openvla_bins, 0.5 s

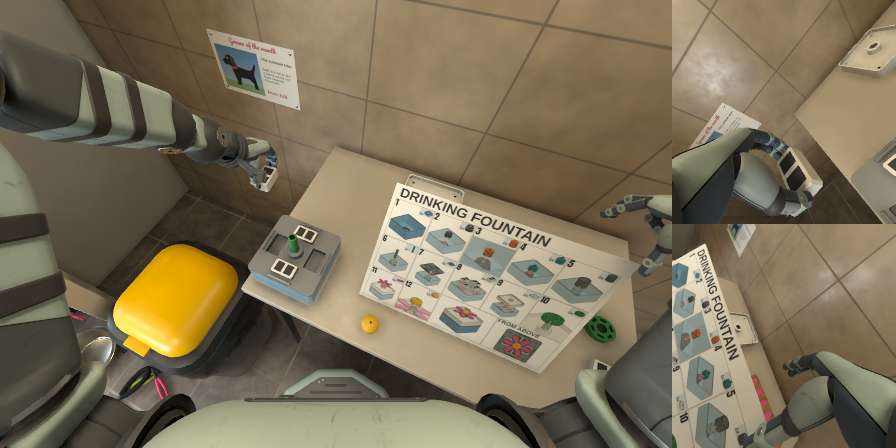R 446 24 442, 0 54 84, 0 -84 54, 81, tips 13 -11 103, 20 89 104, 5 90 105, -8 34 56. L -159 -110 640, 0 53 85, -34 80 -50, 50, tips 13 -8 105, 20 -70 105, 5 -70 105, -8 -36 47. Base. Head 0 57. Camera 700, 0 -54 -84

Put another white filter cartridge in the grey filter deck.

128 128 128 128 128 128 255 128 128 128 128 128 128 128 128 128 128 128 128 128 128 129 128 128 128 111 128 128 128 128 128 128 128 128 128 128 128 128 109 143 147 128 128
